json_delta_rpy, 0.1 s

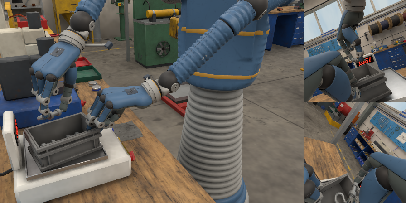R 911 -442 265, 14 -14 -98, 99 -6 15, 33, tips 27 35 198, 27 116 200, 11 72 102, -18 69 90. L 839 -336 175, 29 -50 -81, -70 46 -54, 0, tips 27 -61 198, 29 -94 201, 10 -70 120, -19 -65 106. Camera 1566 137 662, -86 -30 -42, -33 94 0

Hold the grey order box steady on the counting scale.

{"right": {"position": {"x": -1.2, "y": 0.9, "z": -20.4}, "grip": 0.12, "thumb": {"thumb_x": 2.3, "thumb_y": -0.1, "thumb_z": 0.1}, "middle": {"middle_x": 0.0, "middle_y": 0.6, "middle_z": -1.4}}, "left": {"position": {"x": -0.3, "y": 0.2, "z": 0.3}, "thumb": {"thumb_x": 1.0, "thumb_y": -11.7, "thumb_z": -5.2}, "index": {"index_x": 2.0, "index_y": 11.2, "index_z": -5.1}, "middle": {"middle_x": 1.0, "middle_y": 1.0, "middle_z": -1.0}, "ring": {"ring_x": 0.0, "ring_y": 0.0, "ring_z": -1.0}}}
